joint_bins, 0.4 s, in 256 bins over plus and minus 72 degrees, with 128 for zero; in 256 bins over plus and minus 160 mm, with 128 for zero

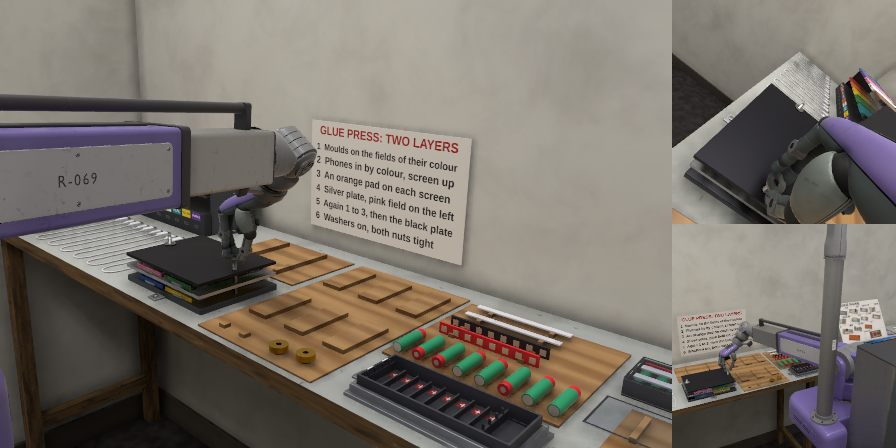R joints -14 86 170 40 -79 -81, 659 282 889, -3 5 -100, 0 100 5, 16, tips 15 31 122, 24 63 123, 6 61 122, -8 29 67, -17 31 59. Torso joints 633. Base. Camera 0 -559 1237, 71 65 -27, 68 -74 2

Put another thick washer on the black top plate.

128 128 129 126 128 129 3 128 127 128 128 128 128 128 128 128 128 128 128 128 128 128 128 128 128 128
